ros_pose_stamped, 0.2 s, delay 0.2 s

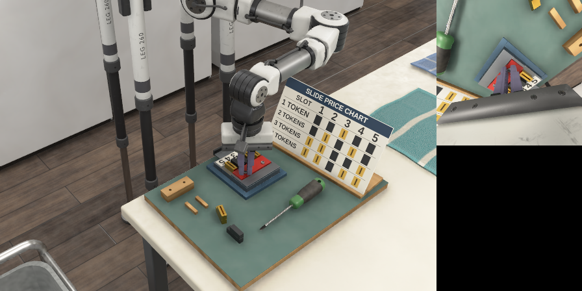R 693 -160 62, -1 0 -100, -49 -87 0, 7. Camera 1483 -721 915, -66 41 -63, 52 85 0
pose: {position: {x: 0.6930, y: -0.1602, z: 0.0621}, orientation: {x: -0.967, y: 0.256, z: 0.003, w: 0.001}}
gripper: {position: 0.0074}

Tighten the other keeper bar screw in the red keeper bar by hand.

pose: {position: {x: 0.6930, y: -0.1602, z: 0.0620}, orientation: {x: -0.738, y: 0.675, z: 0.002, w: 0.000}}
gripper: {position: 0.0000}
